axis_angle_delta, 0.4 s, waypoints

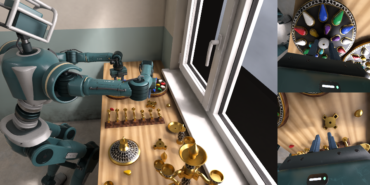R 482 -349 780, -1 0 -100, 49 -87 0, 26. L 521 -87 747, 0 0 -100, 86 -51 0, 36. Base. Camera -339 -916 1505, 65 50 -57, 61 -79 0

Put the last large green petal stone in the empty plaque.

left position: 0.0 0.0 -0.8; gripper: 2.7
base: 0.0 0.0 0.0
